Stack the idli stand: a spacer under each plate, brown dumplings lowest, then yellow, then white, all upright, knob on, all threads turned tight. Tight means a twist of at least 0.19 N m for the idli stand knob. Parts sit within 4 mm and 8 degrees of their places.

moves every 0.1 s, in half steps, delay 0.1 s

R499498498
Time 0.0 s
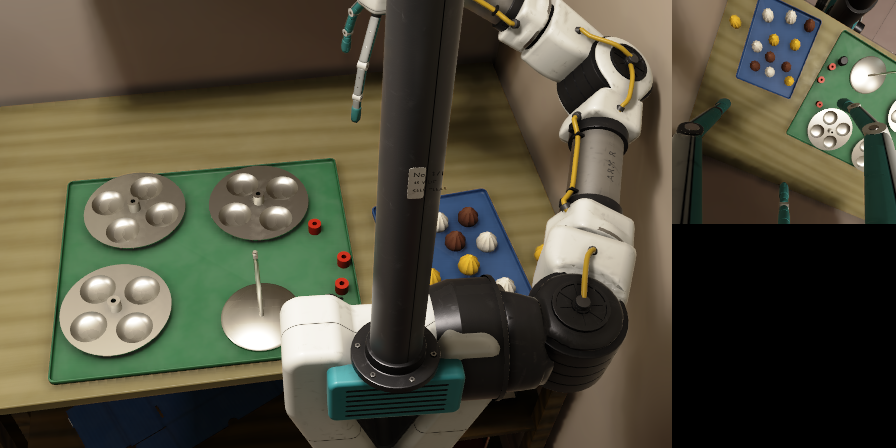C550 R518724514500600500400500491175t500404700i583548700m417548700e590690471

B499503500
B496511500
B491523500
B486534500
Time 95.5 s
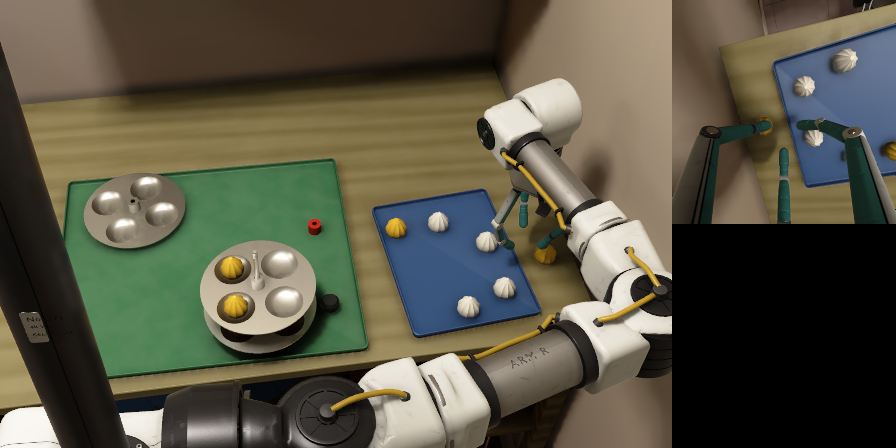C550 R583779478507600503416504554045t500471700i525514699m475514699e586702383

R534508503500506498500
hold
hold
hold
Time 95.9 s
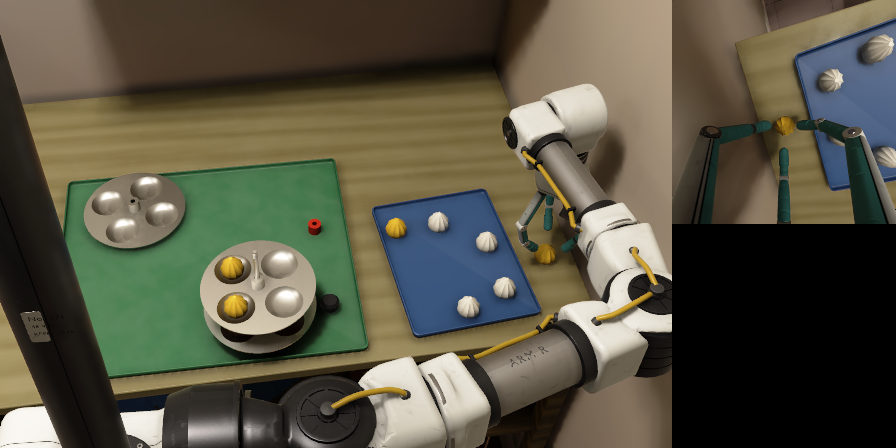C550 R591782479508600503418505557045t500471700i525514699m475514699e586702384

hold
R497512497
R497526497t500503500i498499500m502499500
R497540497t500504499i496498499m504498499
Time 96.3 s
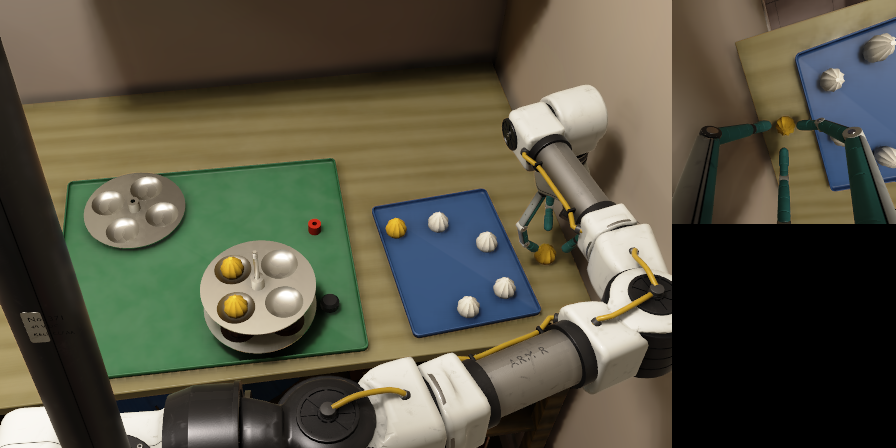C550 R591783479508600503418505557045t500471700i525514699m475514699e586703384

R497542497t500506498i492496498m507496498
R497536497t500501500i499500500m501500500
R499524498t500504500i496498500m504498500
R499512498t500498501i503501501m498501501
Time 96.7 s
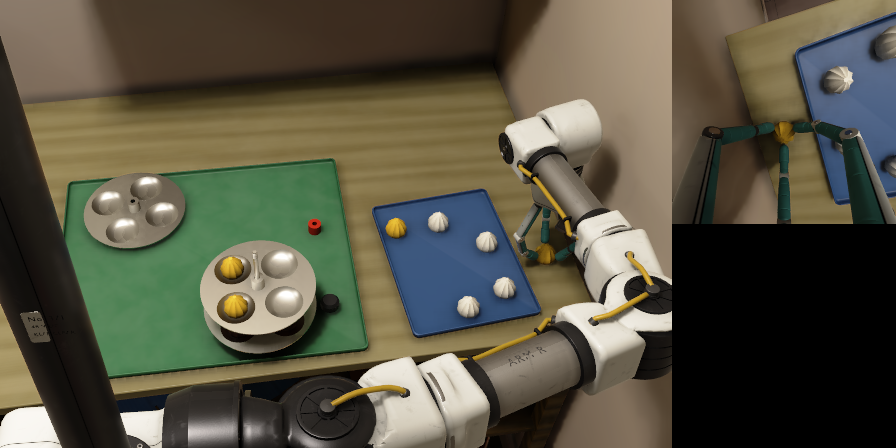C550 R591789479508600503418505557035t500476699i520512699m480512699e585704384

Ri502501501
hold
Rt500503500i498499500
Rt500505500i496497500
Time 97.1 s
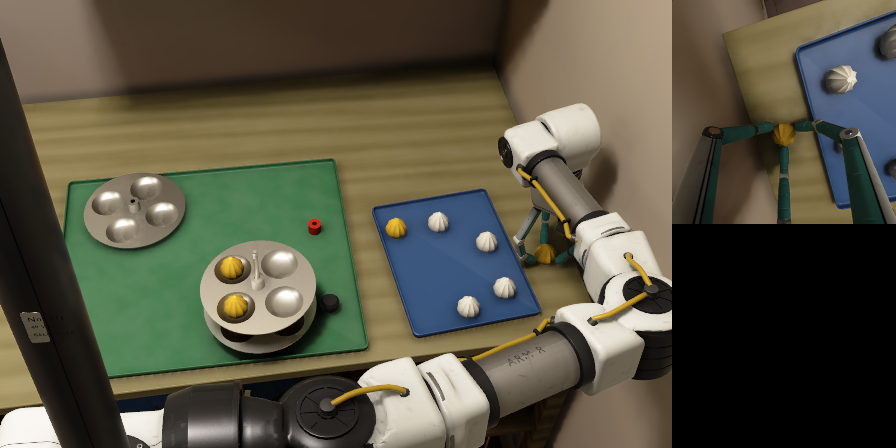C550 R591791479508600503418505557037t500475699i521512700m479512699e585705384

Rt500505500i496497500
Rt500501500i499499500m501499500
Rt500505498i493496497m507496498
hold
Rt500506498i492496497m507496498
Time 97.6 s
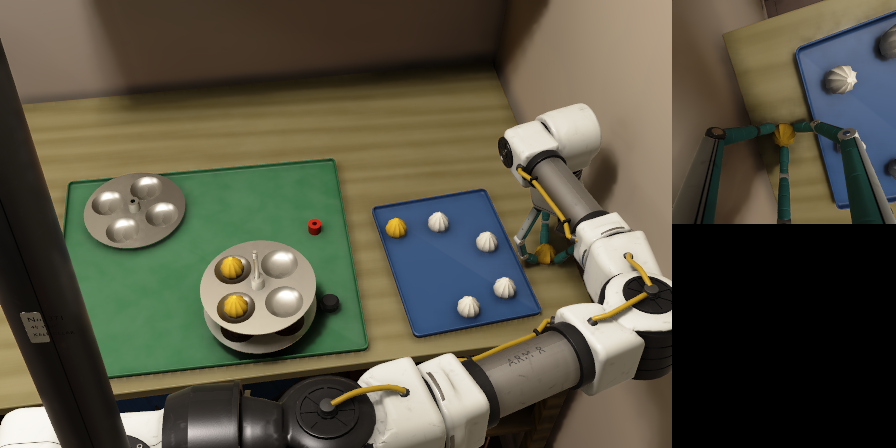C550 R591791479508600503418505557032t500478699i519511699m479512699e585705384

Rt500505499i494497499m506497499
Rt500504499i495497499m505497499
hold
hold
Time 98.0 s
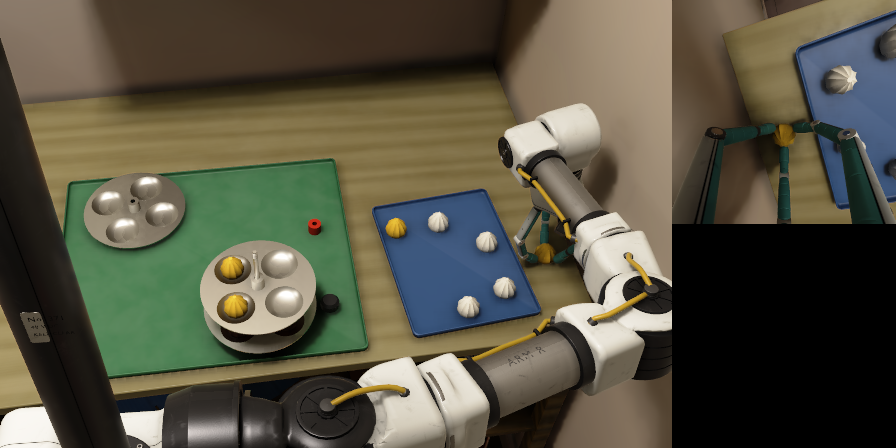C550 R591791479508600503418505557032t500479699i518511699m479512699e585705384

R489480495
R478462490
R449448481
R422448472
R394456463e509484482
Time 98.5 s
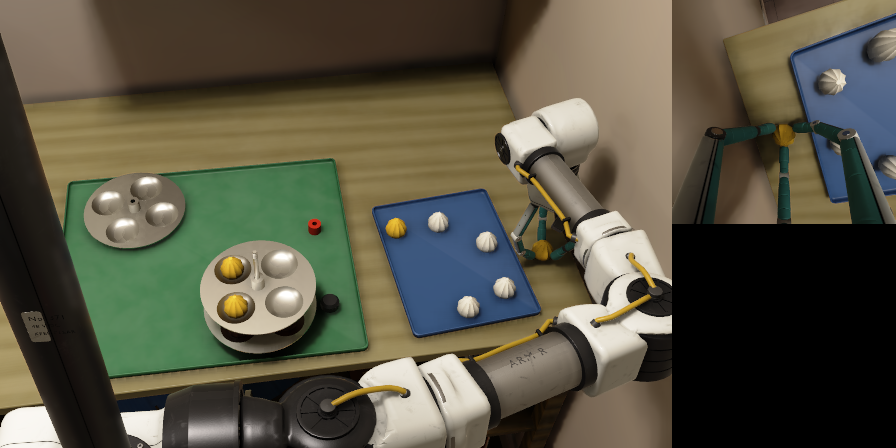C550 R588787478508600503418505557031t500479699i518511699m480512699e586704383

R379466457500500502500e506490485
R369472454e505490487
R368474452
R368472450
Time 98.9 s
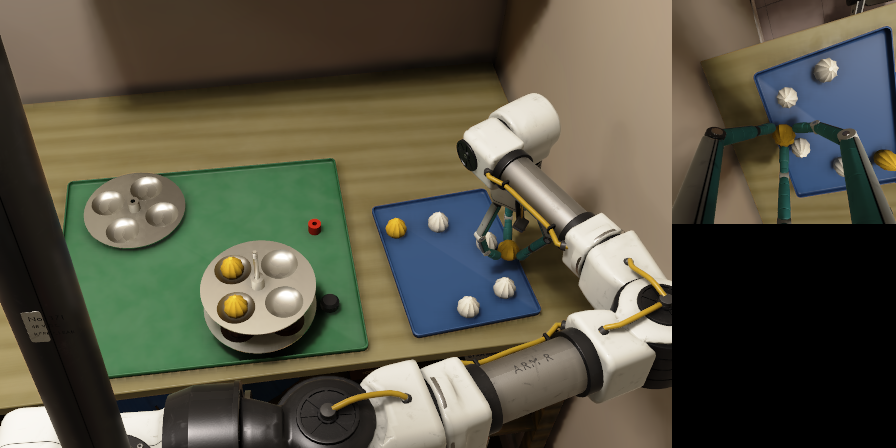C550 R571781472508600504418505557031t500479699i518511699m480512699e587702380

R368468452
R370464451497500503500
R370460451
R372458451
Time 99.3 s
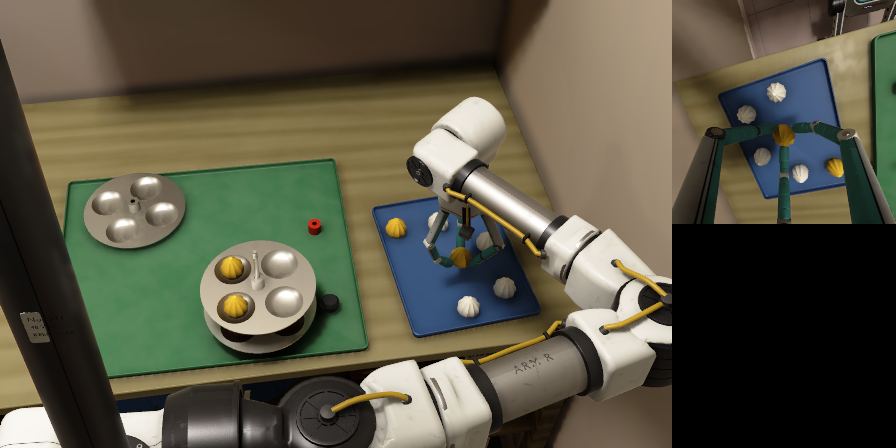C550 R549776464508600503418504557031t500479699i518511699m480512699e587701380

R370456451
R370458451500500502500
R370462451e481486543
R370466451499500504500e473484551
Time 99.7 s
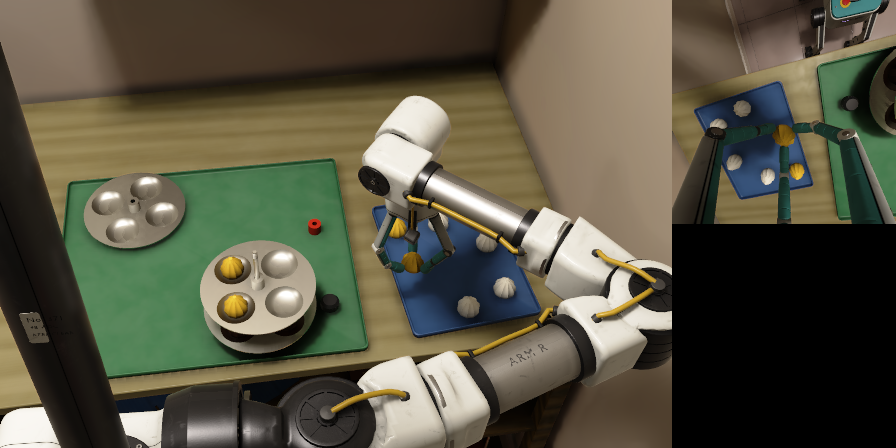C550 R529770457507600503418504557031t500479699i518511699m480512699e585700386

R371470449e467484558
R369474446e461484562
R369480446
R375486450
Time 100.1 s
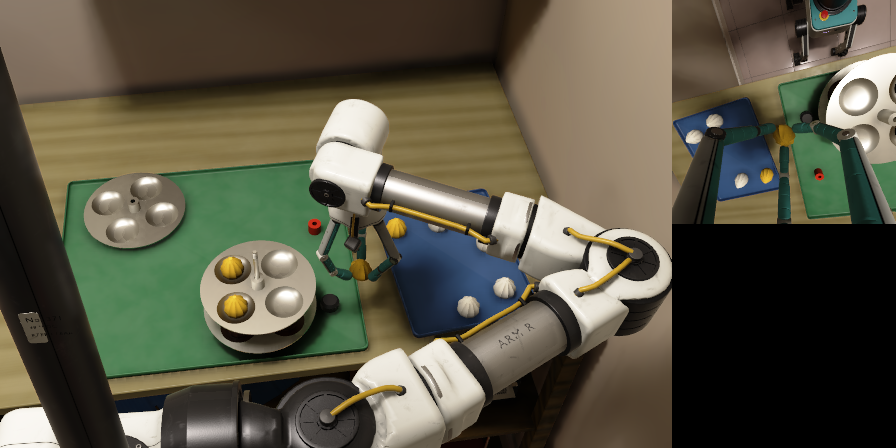C550 R510766450506600503418503557030t500479699i517511699m480512699e579698396

R382494452t500503500i497497499m504496499
R399506458
R418518465
R444528476
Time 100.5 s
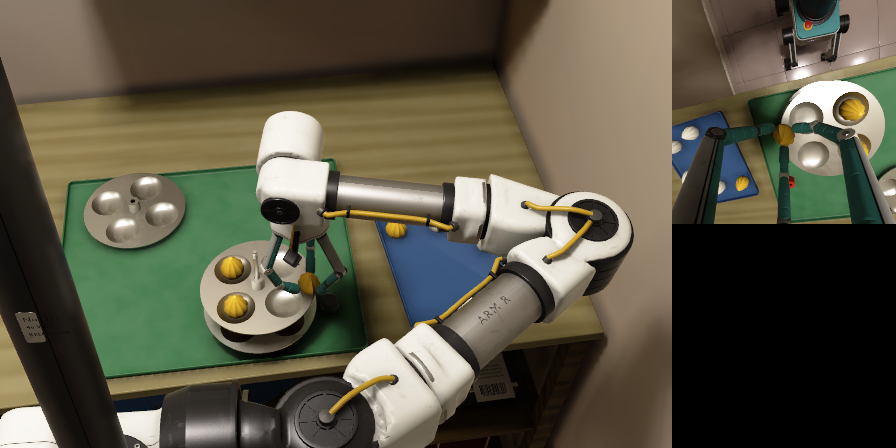C550 R489764441506600503418503557030t500478699i518510699m480512699e570696408

R467530483
R484522492500500502500
hold
hold
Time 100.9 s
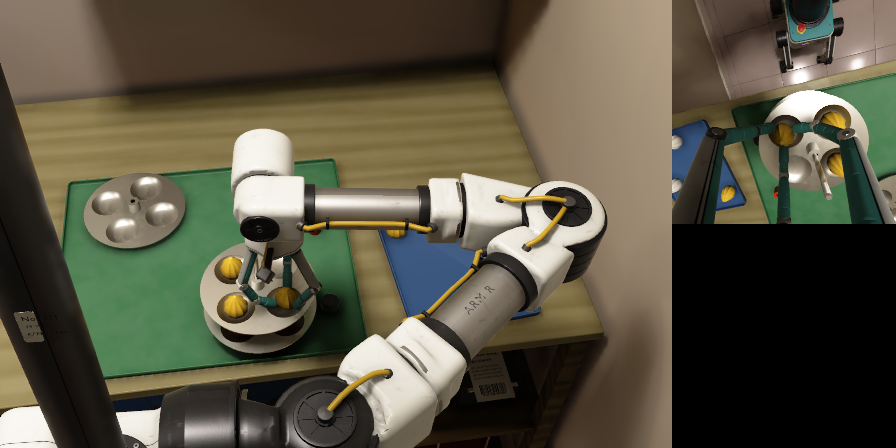C550 R482768438505600502418503557030t500478700i518510699m480511699e566699413

hold
hold
Rt500502499i499499499m502498499
R499500498t500499500i499500500m500501500
Ri501501500m499501500
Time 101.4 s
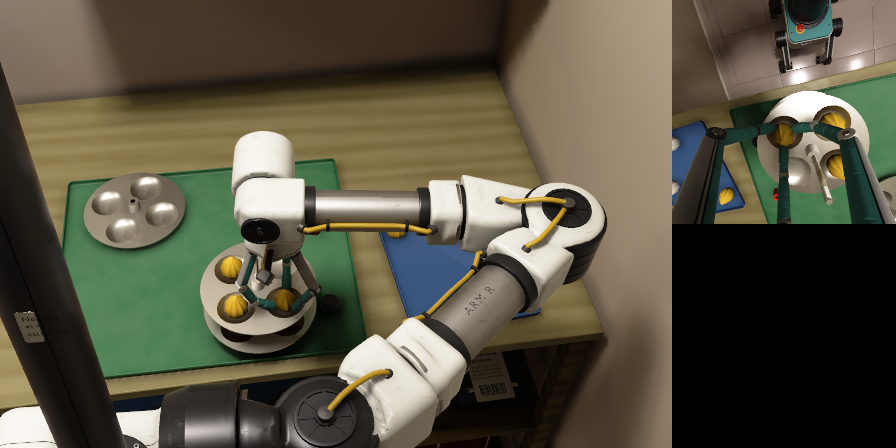C550 R481769438505600502418503557031t500478699i518510699m480511699e566699413

R499494498t500498500i502501500m498501500
R498476500t500498500i502501500m498501500
R500454502t500499500i500499500m499500500e508472494
R507430512500496500500t500495500i505503500m496502500
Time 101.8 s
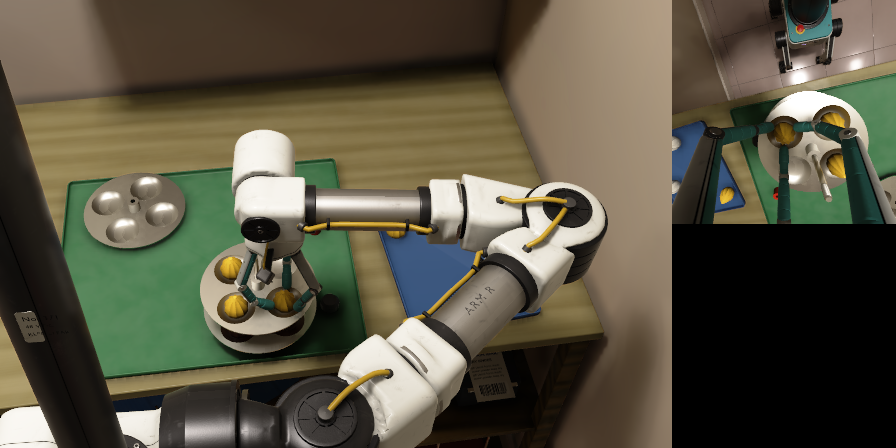C550 R481769438505600502418503557035t500476699i520511699m478513699e566699413

R516420527500490500500m497502500
R532440552498482500500
R546476571498474501500
R560512588498466501500
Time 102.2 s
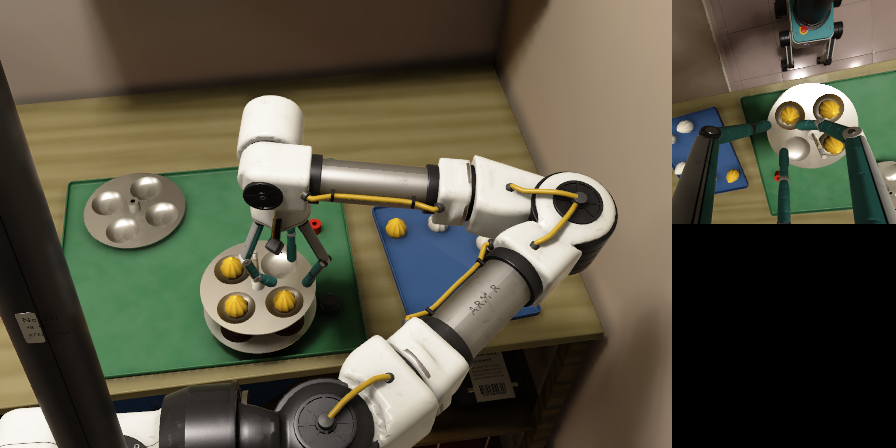C550 R484758442504600502415502553045t500471700i525514699m475514699e567693412

R571536596500460502500
R580546599500456502500
R587548598500454500500
R591548597500454500500e515520483
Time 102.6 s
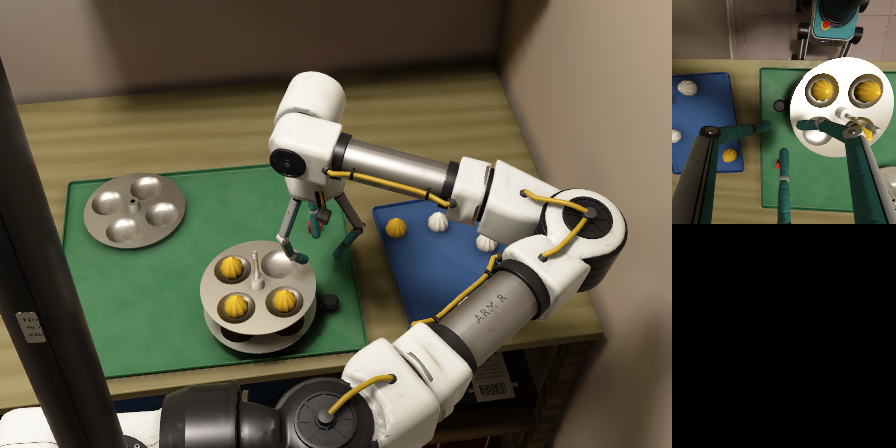C550 R496763459502600501405502532045t500471700i525514699m475515699e570697408

R592548593500454500500
R592546591500456502500
R592548591500458502500
R590548591502460500500
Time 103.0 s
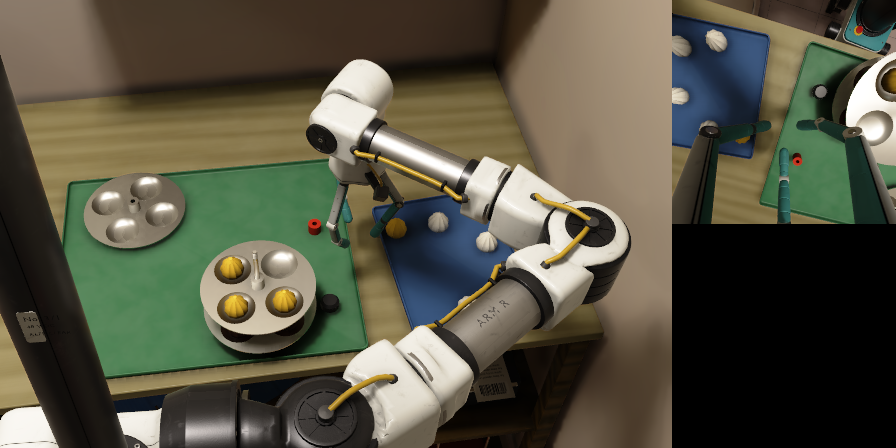C550 R511771475501600500400501507045t500471700i525514699m475515699e572700406

R586546586502464500500
R573538572502468500500
R554528555500476500500
R531516533500484500500
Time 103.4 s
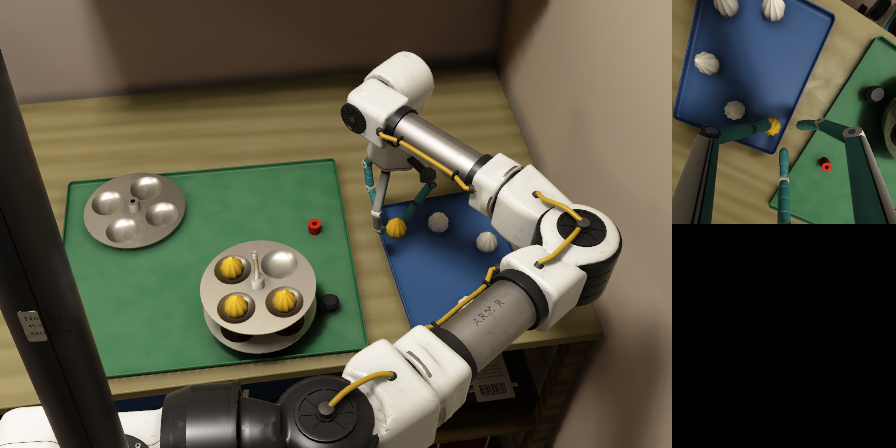C550 R523778488500600500401500489045t500471700i525514699m475515699e570703408

R515506514
R503500503502496499500
hold
hold
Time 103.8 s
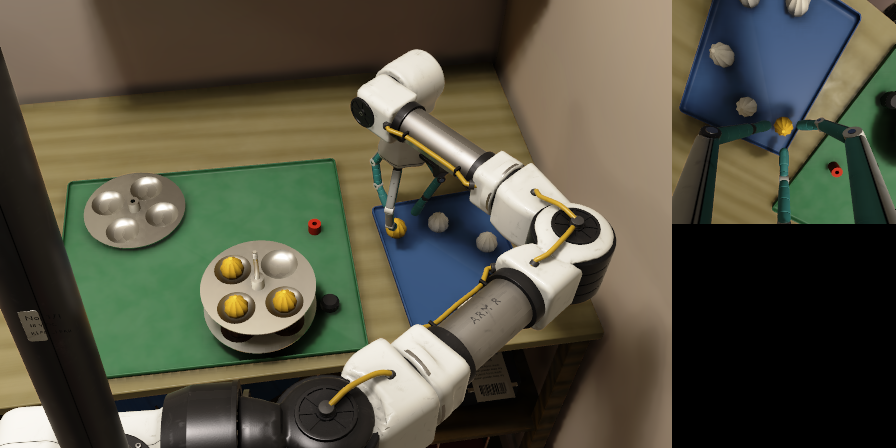C550 R528780492500600500402500482045t500471700i525514699m475515699e569704409

hold
R499512498e500500500
R499526498t500503500i498499500m502499500
R499540498t500502500
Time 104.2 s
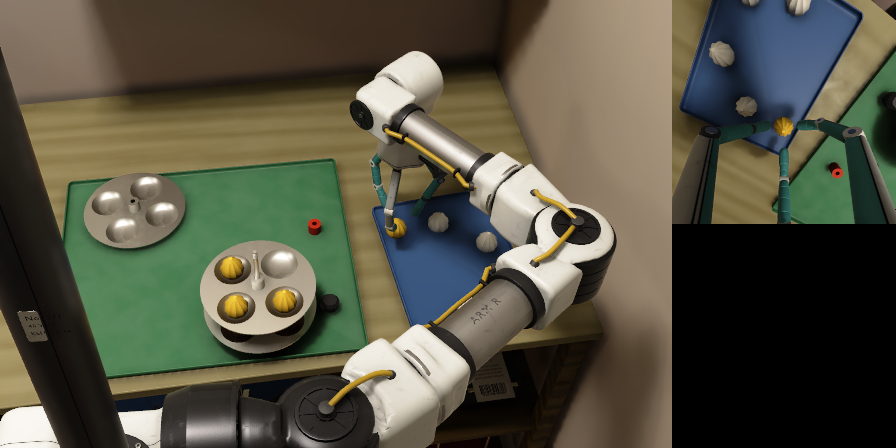C550 R528781492500600500402500482045t500471700i525514699m475515699e569704409

R498542500t500506499i493496499m507496499
R496536499t500502500i498499500m502499500
R497524497t500504499i496498499m504498499
R497512497t500499501i502501501m499501501
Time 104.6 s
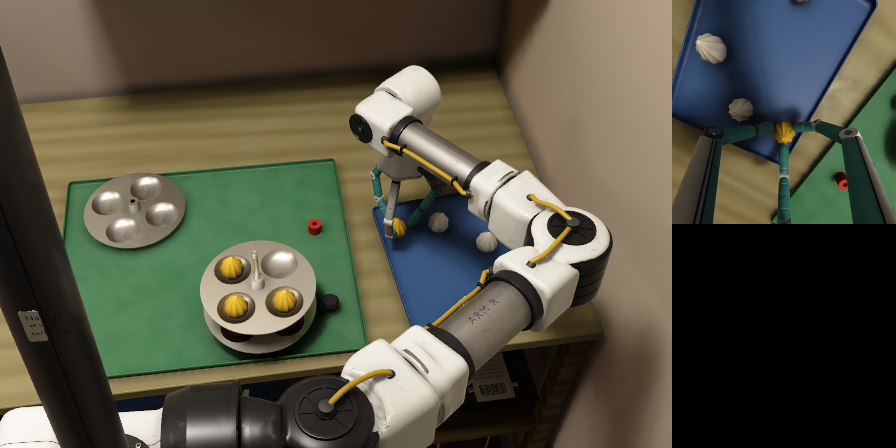C550 R528788492500600500402500482035t500476699i520511699m479512699e569706410

hold
Rm498501501
Rt500503500i498499500m502499500
Rt500506500i495498500m504497500
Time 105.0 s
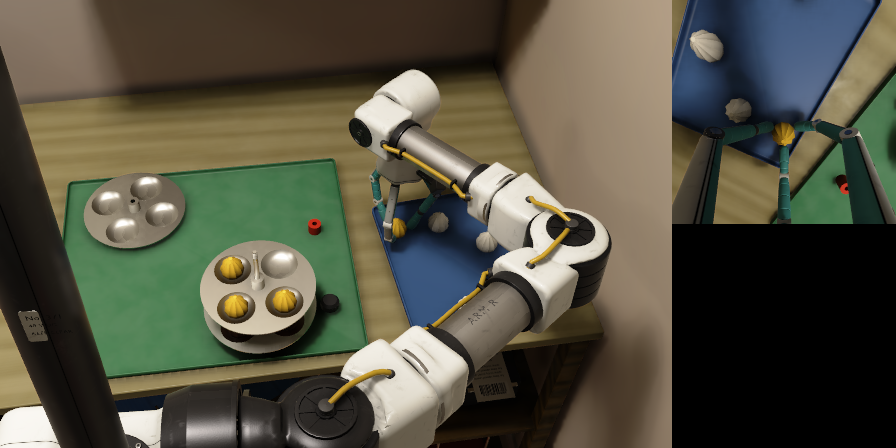C550 R527789492500600500402500482037t500475700i522512700m479513699e569707410

Rt500506500
Rt500502500i499500500m501499500
Rt500505498i494496498m506496498
Rt500507497i493495497m508495497
hold
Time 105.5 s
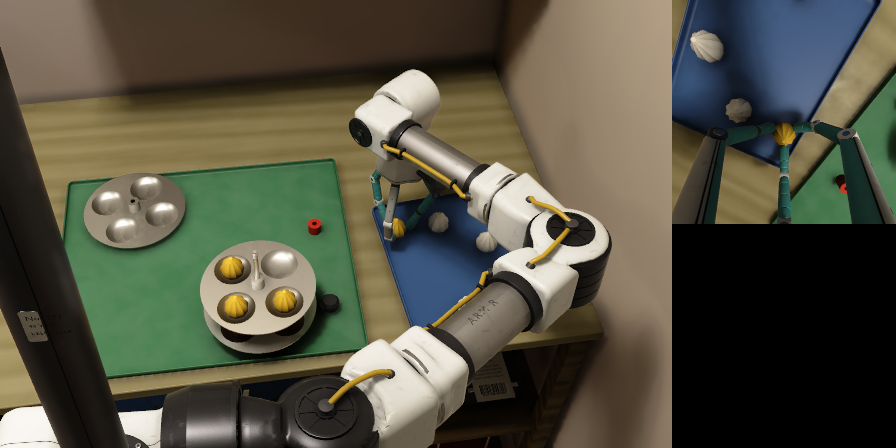C550 R527789492500600500402500482032t500479700i519511700m480512700e569707410

hold
Rt500505499
hold
hold
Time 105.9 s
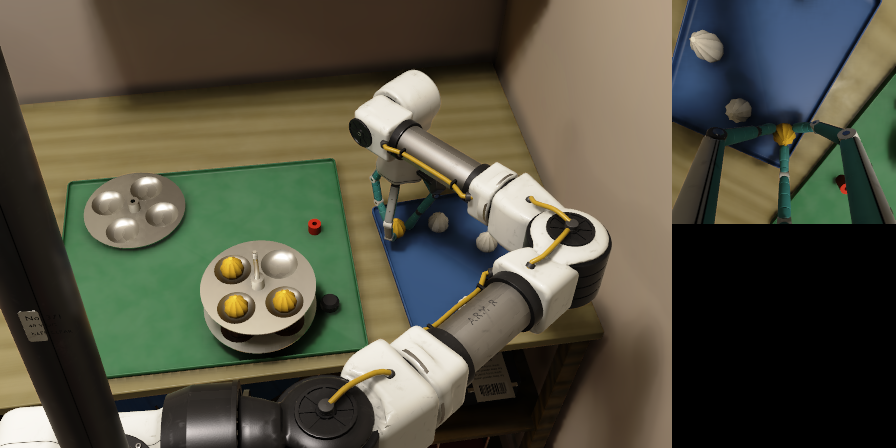C550 R527789492500600500402500482030t500480699i518511699m481512699e569707410

R493476494500498500500
R485456488500496500500
R462436472500494500500
R438430451500494500500
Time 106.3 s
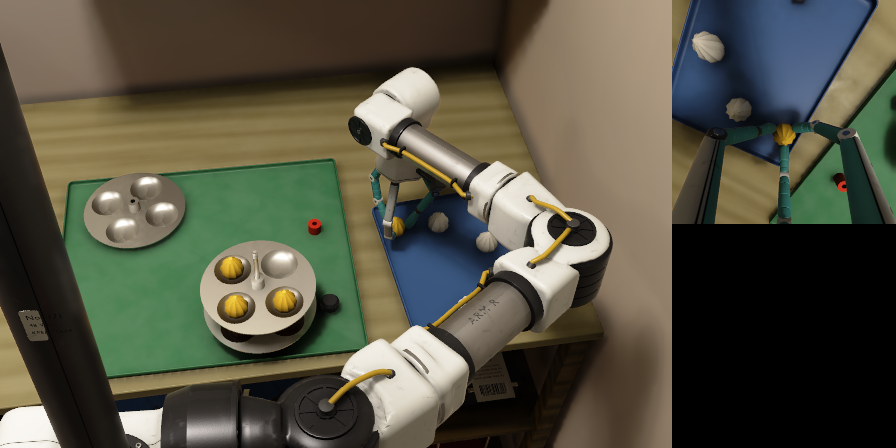C550 R527787491500600500402500481029t500480699i518510699m481511699e569706409

R413432435500494500500e505476495
R397434424500492500500e500476500
R392432423500486500500e494474507
R389430424498478500500
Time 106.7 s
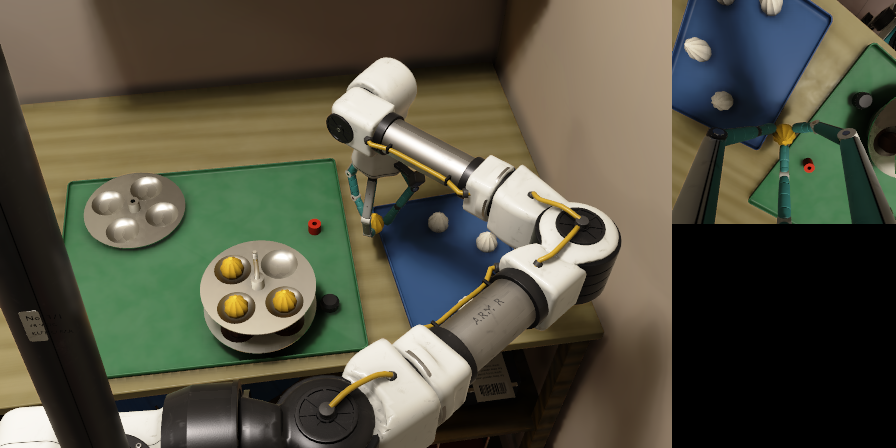C550 R515777483500600501403500478029t500480699i518510699m481511699e570702408

R389432424498476500500
R388440422498476500500
R388456420500480500500
R393472419500484500500
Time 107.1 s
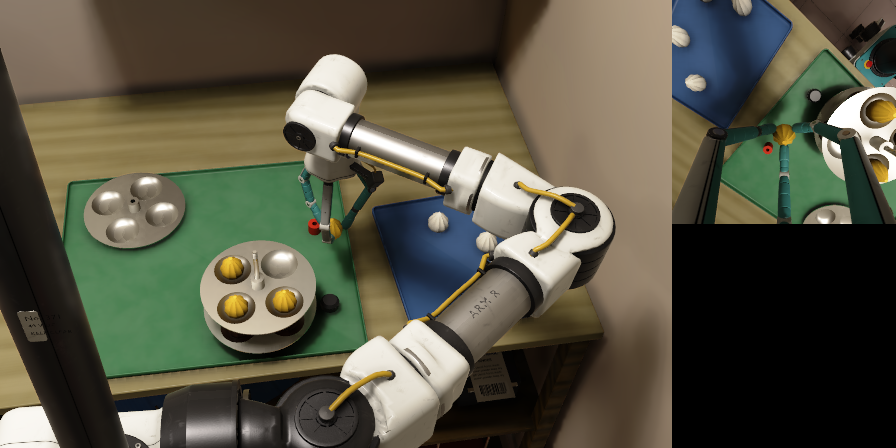C550 R497766471500600501406501466029t500480699i518510699m482511699e567698412

R409496429500488502500e473492524
R426516442498490501500e478504521
R452530461e486510513
R471536476
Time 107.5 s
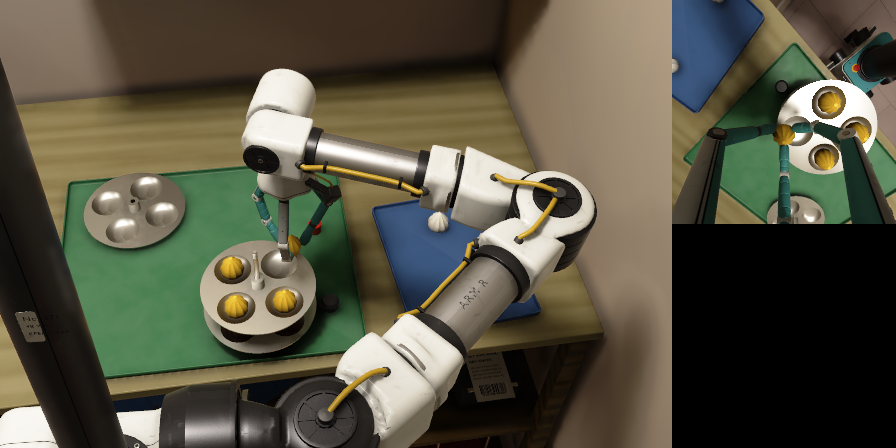C550 R483764461501600501409501459028t500480699i518510699m482511699e562697416

hold
R495512495
hold
hold
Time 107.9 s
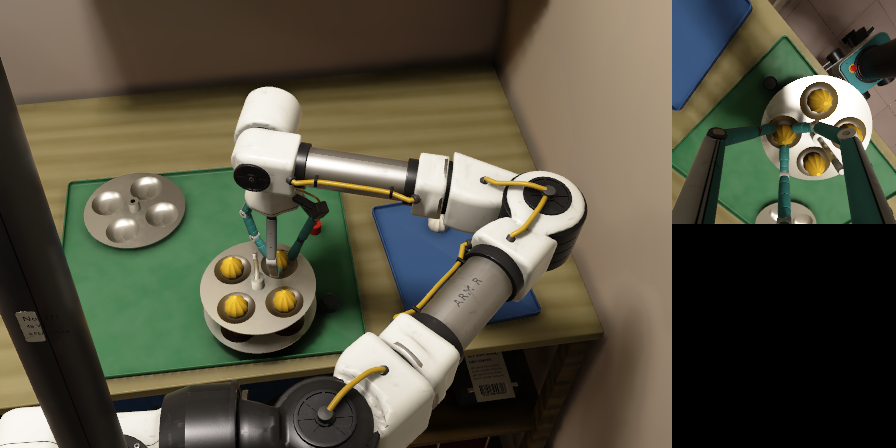C550 R478769457500600500410500457028t500480699i518510699m482511699e561699417

hold
hold
Rt500502499i497498499m503498499
R500500500t500499500i500500501m500500501
Ri501501500m499501500
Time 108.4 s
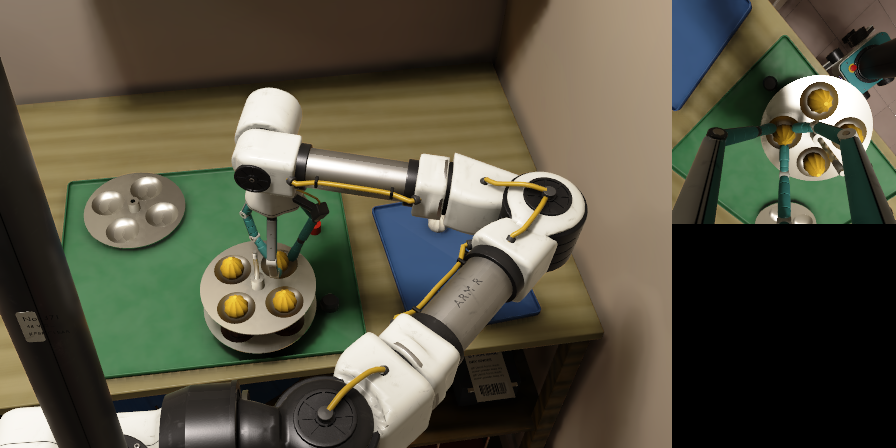C550 R478769457500600500410500457028t500480699i518510699m482511699e561699417

R499496498t500499500i501501500m499501500
R499476498t500498500i502501499m498501499
R497450497t500497500i503501500m498501500
R495418503t500495500i503502500m497501500
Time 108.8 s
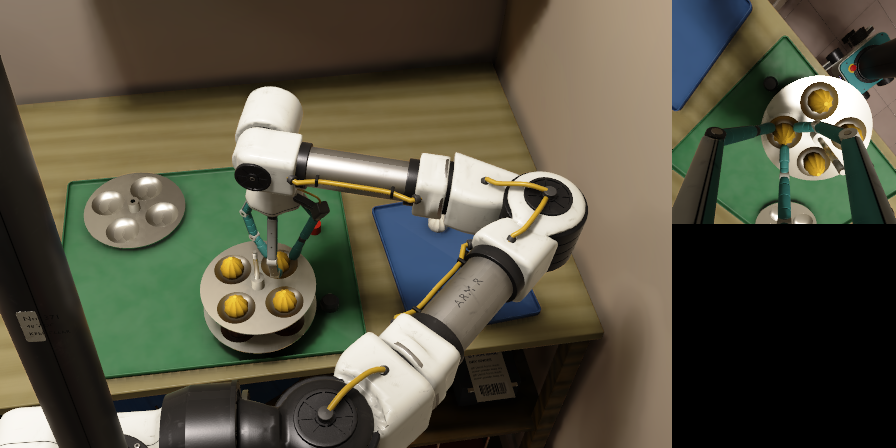C550 R479768457500600500410500457033t500477699i520511699m480512699e561699417

R494402509
R492434525i502501500
R497482543t500503500i498499500m502499500
R516532568t500503499i496498499m504498499e492514508
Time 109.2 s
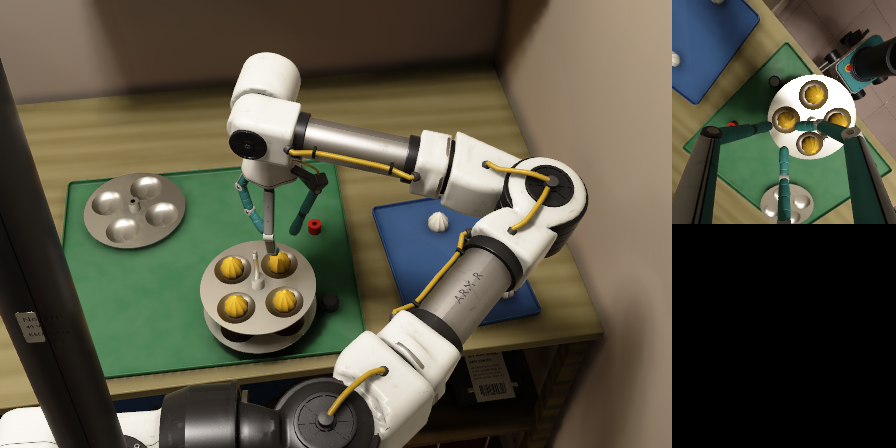C550 R478755459500600500410500457040t500473699i523513699m477513699e560694418

R539560590t500505499i493496499m507496499
R554572603t500500501i501500500m499500500
R560578606t500503500i497498500m503498500
R553580608t500499501i502501501m498501501
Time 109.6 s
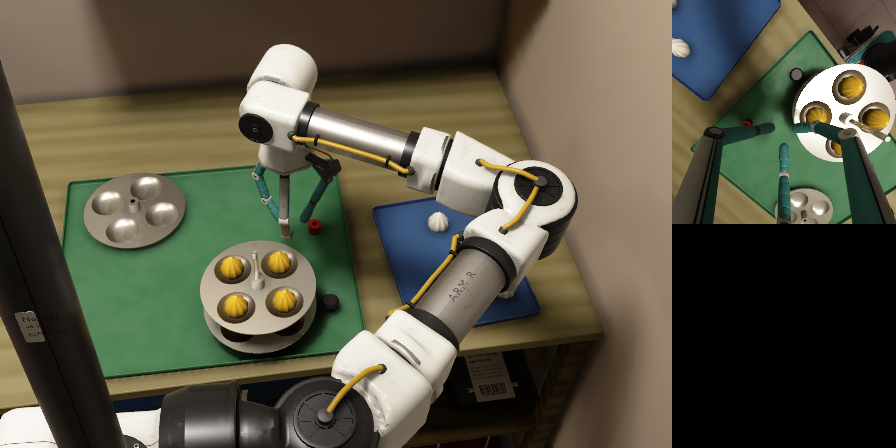C550 R484765474500600499409499457032t500477699i519511698m481511699e558697420

R542582603
R528574584
R514562559504500499500e478524515
R506540533
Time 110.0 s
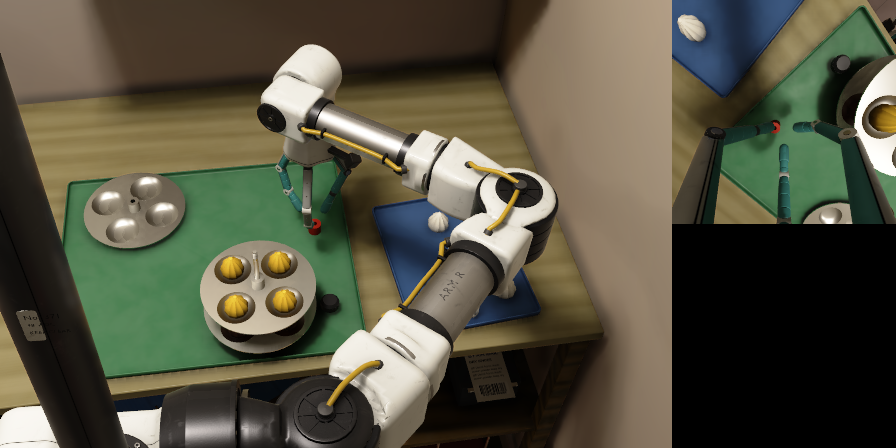C550 R490776488500600499410499457032t500477700i519511699m481511699e554703423

hold
hold
hold
hold
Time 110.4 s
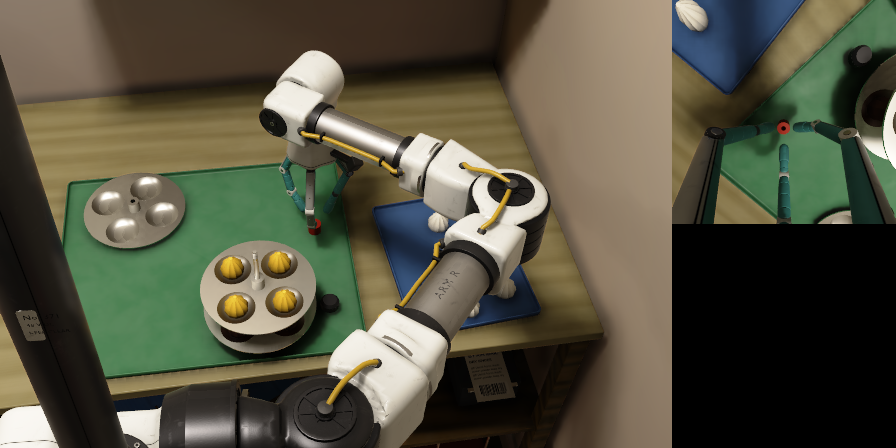C550 R491782493500600500410500457033t500477700i520511699m481511699e553705424

R499512498
R499526498t500502499i499499500m501499500
R499540498t500505499i495497499m505497499
R498542500t500502500i499499500m501499500
R498534500t500504499i495498499m505497499
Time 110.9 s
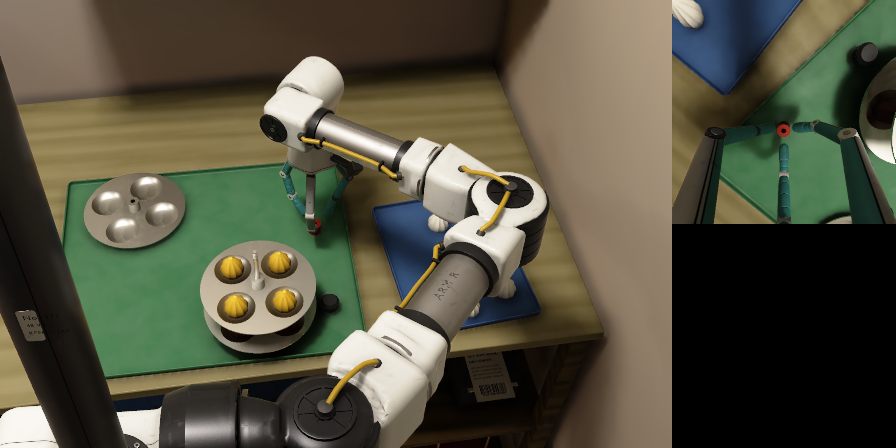C550 R491785493500600500410500457028t500479699i518510699m482510699e553706424

R499522498t500499501i502501501m498501501
R499510498i502501501
Rt500498501
hold
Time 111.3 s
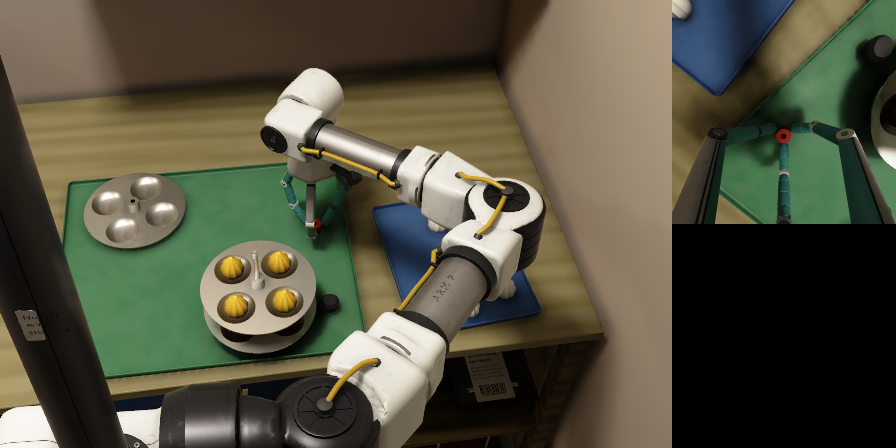C550 R491790493500600500410500457027t500480700i517510699m483510700e552709424

Rt500504500i497499500m503498500
R499498498t500506500i495497500m505497500
Rt500506500m505497500
Rt500506500i495497500m505497500
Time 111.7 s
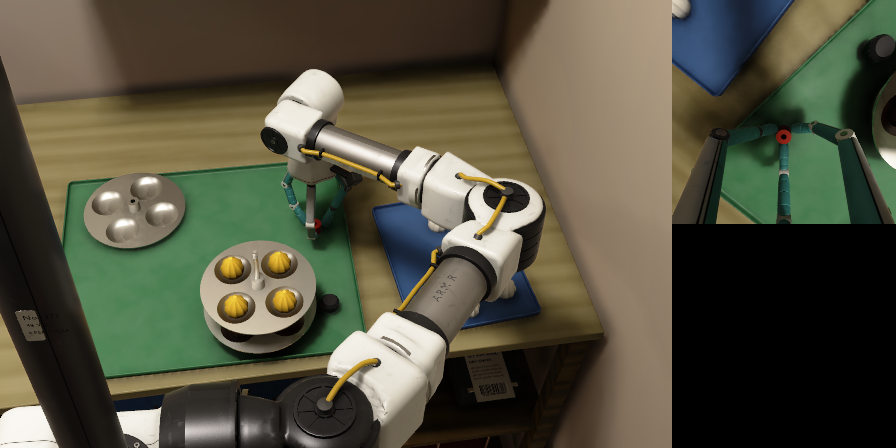C550 R491791493500600500410500457022t500483700i515509700m485509700e552709424

Rt500504498i495497498m505497498
Rt500509496i488493495m512493495
Rt500514494i482490492m518490492
Rm518490492
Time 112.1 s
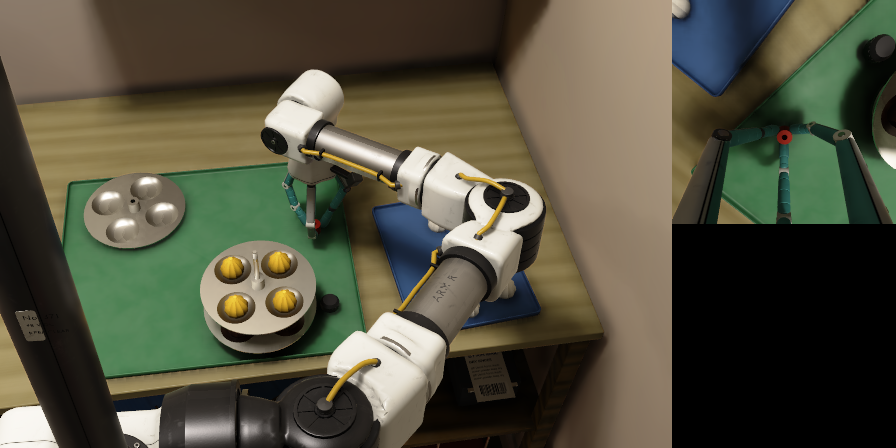C550 R491791493500600501410500457018t500485699i514508700m486508700e552709424

Ri482490493
hold
hold
R497478495
R495458488
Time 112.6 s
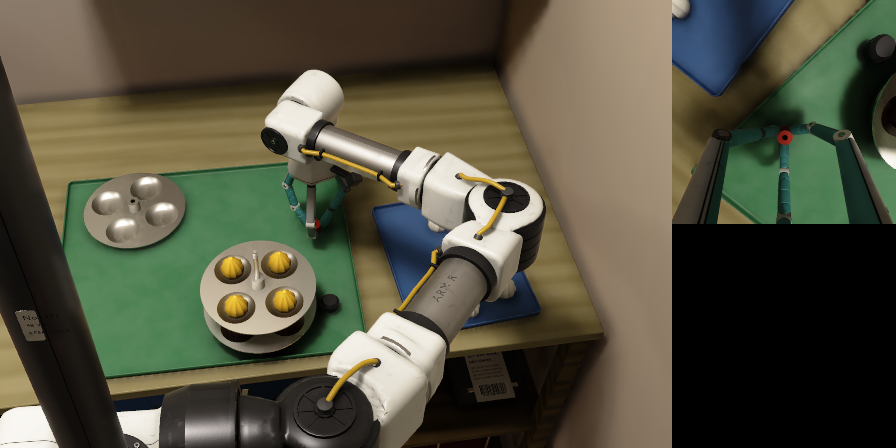C550 R491791493500600500410500457017t500486699i513508699m487508699e552709424

R488432474
R481418454
R471410435e519460488
R465408419498500500500
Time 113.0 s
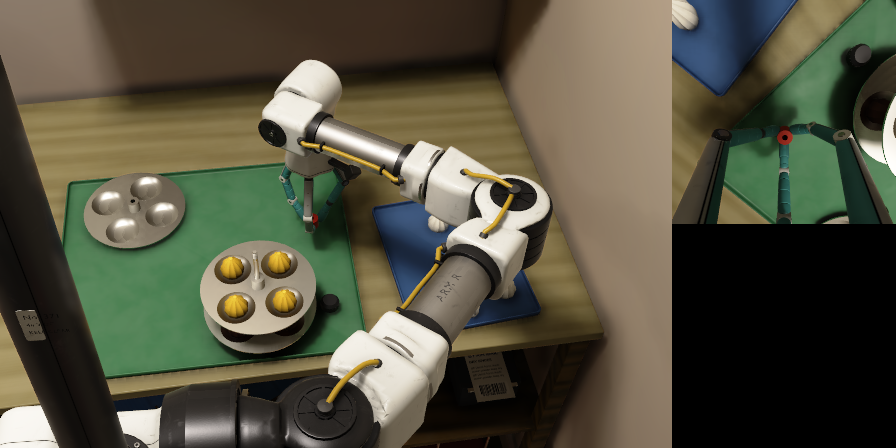C550 R490784491500600501409500457017t500486699i513508699m487508699e554706423

R459406411
R455404410
R454402414
R453402418
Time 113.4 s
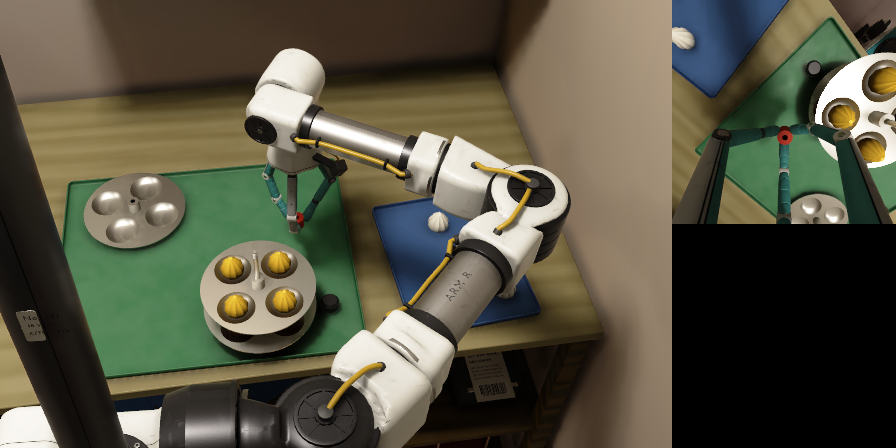C550 R484768477500600501410500457017t500486699i513508699m487508699e557699421

R452408412e501456496
R454414404e501452494
R458422397e502454492
R462432398
